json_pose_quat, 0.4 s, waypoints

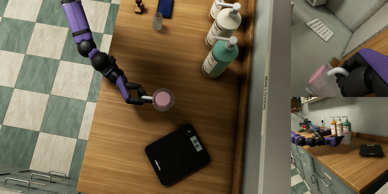R 379 -336 119, 100 5 -3, 5 -100 0, 0, tips 21 62 110, 22 72 124, 4 53 122, -8 28 76, -19 38 97. Base. Camera 405 -548 969, -4 23 -97, 98 18 0
{"arm": {"position": [0.379, -0.336, 0.119], "rotation": [0.018, -0.716, -0.019, -0.698], "gripper": 0.000, "thumb": [0.021, 0.062, 0.110], "index": [0.022, 0.072, 0.124], "middle": [0.004, 0.053, 0.122], "ring": [-0.008, 0.028, 0.076], "little": [-0.019, 0.038, 0.097]}, "base": [0.000, 0.000, 0.000]}

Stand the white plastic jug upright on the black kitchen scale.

{"arm": {"position": [0.380, -0.336, 0.120], "rotation": [0.017, -0.714, -0.020, -0.700], "thumb": [0.027, 0.080, 0.092], "index": [0.021, 0.061, 0.123], "middle": [0.004, 0.056, 0.122], "ring": [-0.011, 0.021, 0.077], "little": [-0.021, 0.046, 0.102]}, "base": [0.016, 0.000, -0.001]}
